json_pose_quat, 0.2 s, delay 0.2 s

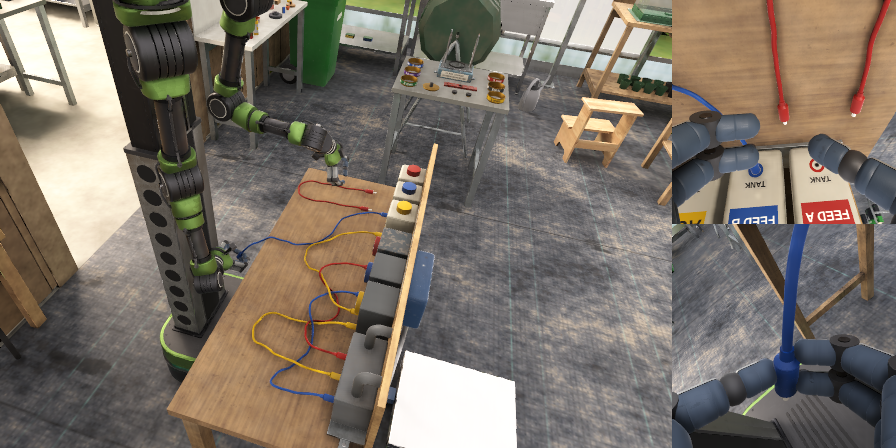R 123 -32 733, 30 81 -50, 81 -49 -32, 9, tips 0 -12 127, 12 14 130, -12 13 130. L 409 257 940, 39 4 -92, 14 98 10, 31, tips 0 24 130, 12 -24 130, -12 -23 130. Base. Camera 650 -1029 1895, -14 73 -67, 96 26 8
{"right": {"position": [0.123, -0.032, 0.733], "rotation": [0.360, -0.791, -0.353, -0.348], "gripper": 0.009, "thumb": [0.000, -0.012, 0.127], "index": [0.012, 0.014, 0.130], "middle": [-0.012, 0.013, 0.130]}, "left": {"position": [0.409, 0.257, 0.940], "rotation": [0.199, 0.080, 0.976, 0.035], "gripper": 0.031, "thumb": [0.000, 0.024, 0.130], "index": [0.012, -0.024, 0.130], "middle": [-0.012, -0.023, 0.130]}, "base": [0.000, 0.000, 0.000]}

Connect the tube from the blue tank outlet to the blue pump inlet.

{"right": {"position": [0.102, 0.003, 0.766], "rotation": [0.396, -0.753, -0.347, -0.395], "gripper": 0.000, "thumb": [0.000, 0.000, 0.120], "index": [0.012, 0.001, 0.123], "middle": [-0.012, 0.000, 0.123]}, "left": {"gripper": 0.030, "thumb": [0.000, 0.025, 0.129], "index": [0.012, -0.023, 0.130], "middle": [-0.012, -0.024, 0.130]}}
